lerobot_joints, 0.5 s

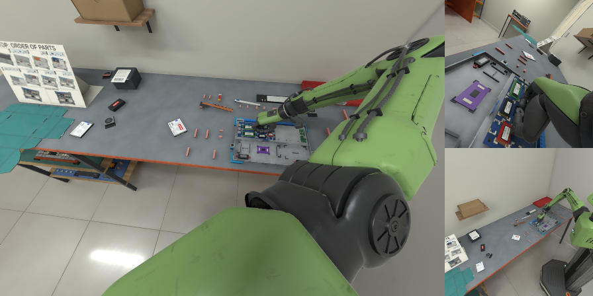R joints -54 103 91 27 63, 389 -434 12, 5 1 -100, 66 75 4, 6, tips 18 32 106, 18 61 108, 7 44 70, -10 41 62. Torso joints 664. Base. Camera 108 -36 604, 44 -27 -86, -53 -85 0
{"j1.pos": -53.6, "j2.pos": 102.8, "j3.pos": 91.2, "j4.pos": 26.9, "j5.pos": 63.0, "grip.pos": 6, "thumb_x.pos": 18.2, "thumb_y.pos": 31.6, "thumb_z.pos": 106.0, "index_x.pos": 18.2, "index_y.pos": 61.2, "index_z.pos": 108.1, "middle_x.pos": 6.7, "middle_y.pos": 43.8, "middle_z.pos": 70.1, "ring_x.pos": -9.7, "ring_y.pos": 40.7, "ring_z.pos": 62.1, "t1.pos": 664.4, "forward.pos": 0.0, "left.pos": 0.0, "turn_left.pos": 0.0}

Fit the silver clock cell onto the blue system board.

{"j1.pos": -53.7, "j2.pos": 102.8, "j3.pos": 91.1, "j4.pos": 27.1, "j5.pos": 63.0, "grip.pos": 12, "thumb_x.pos": 18.5, "thumb_y.pos": 27.7, "thumb_z.pos": 106.0, "index_x.pos": 18.1, "index_y.pos": 65.7, "index_z.pos": 108.2, "middle_x.pos": 6.7, "middle_y.pos": 43.8, "middle_z.pos": 71.1, "ring_x.pos": -9.7, "ring_y.pos": 40.7, "ring_z.pos": 63.1, "t1.pos": 664.3, "forward.pos": 0.1, "left.pos": 0.0, "turn_left.pos": 0.0}
